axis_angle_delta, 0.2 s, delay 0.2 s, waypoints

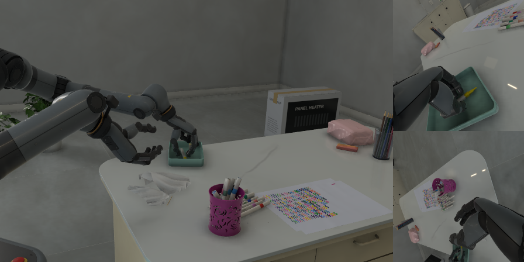R 537 212 203, 36 93 -7, 33 -20 -93, 31, tips 17 23 124, 26 70 125, 6 71 125, -15 70 121. L 480 573 27, 0 -1 -100, -88 -47 1, 18, tips 16 -27 123, 25 -61 124, 6 -62 125, -14 -43 56. Camera 955 -645 557, -32 89 -33, 94 34 3

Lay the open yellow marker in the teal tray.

right position: 0.0 0.0 0.0; gripper: 3.1; thumb: 0.0 0.0 0.0; index: 0.0 0.0 0.0; middle: 0.0 0.0 0.0; ring: 0.0 0.0 0.0
left position: -0.8 -0.5 7.1; rotation: -0.57 0.11 -0.81 0.2; gripper: 2.5; thumb: 0.0 0.1 0.0; index: 0.1 -0.6 0.0; middle: 0.0 -0.6 0.0; ring: 0.0 0.4 0.9
